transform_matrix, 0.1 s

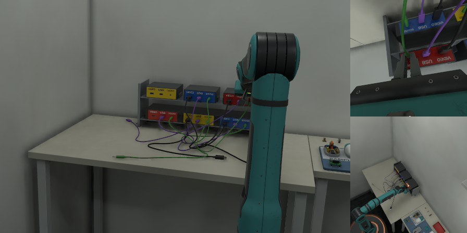R 767 80 169, 75 0 -67, 0 100 0, 9. Camera -1082 0 565, 95 20 -25, 21 -98 4
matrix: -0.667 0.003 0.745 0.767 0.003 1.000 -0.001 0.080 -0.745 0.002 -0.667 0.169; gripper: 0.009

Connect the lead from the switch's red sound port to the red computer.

matrix: -0.667 0.004 0.745 0.775 0.004 1.000 -0.001 0.079 -0.745 0.002 -0.667 0.170; gripper: 0.000
